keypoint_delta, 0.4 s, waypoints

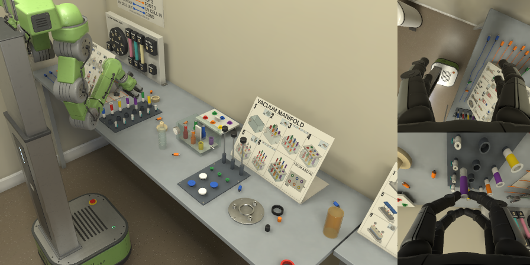R -320 1058 1853, 33 83 46, -81 -1 59, 9, tips 18 -11 146, 18 14 147, -18 6 143, -18 -6 143. L -1000 919 2190, 0 100 0, 54 0 84, 126, tips 18 74 147, 18 -74 147, -18 -74 147, -18 74 147. Base. Camera 1204, 0 58 82, 100 0 0

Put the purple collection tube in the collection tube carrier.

R596501487505499493523499486t500512495i500482492m500492497r500508497 L501500501500500499499500499 B500500500
